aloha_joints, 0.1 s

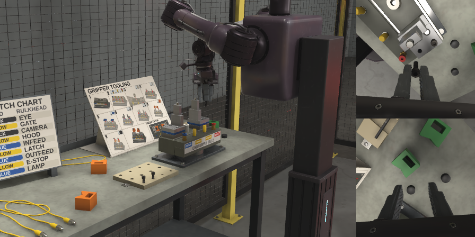R joints 105 42 -122 82 -70 14 -6, 551 -292 160, 0 0 -100, -70 -71 0, 38. L joints 108 -6 -108 82 -69 24 46, 426 -117 213, -7 -6 -100, 72 -69 -1, 12. Torso joints 843. Base. Camera -726 1569 657, 59 -77 -25, -79 -61 1
[1.878, -0.106, -1.876, 1.432, -1.212, 0.418, 0.805, 0.11, 1.839, 0.732, -2.124, 1.432, -1.227, 0.246, -0.101, 0.35, 0.843, 0.000, 0.000, 0.000]

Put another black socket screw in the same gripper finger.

[1.838, -0.137, -1.930, 1.393, -1.157, 0.397, 0.782, 0.00, 1.839, 0.731, -2.123, 1.434, -1.227, 0.245, -0.099, 0.35, 0.843, 0.000, 0.000, 0.000]
